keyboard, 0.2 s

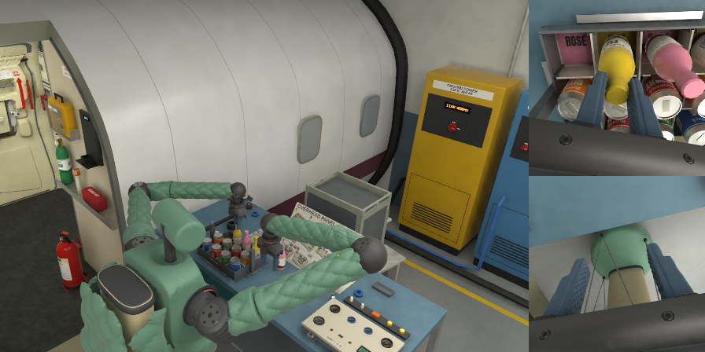R 56 1206 1515, 0 100 0, 71 0 -71, 60. L -104 1295 1938, 0 100 0, 50 0 -87, 22. Base. Camera 1447, 1 46 89, 100 -3 0

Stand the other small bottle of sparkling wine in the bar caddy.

L> f8 x22
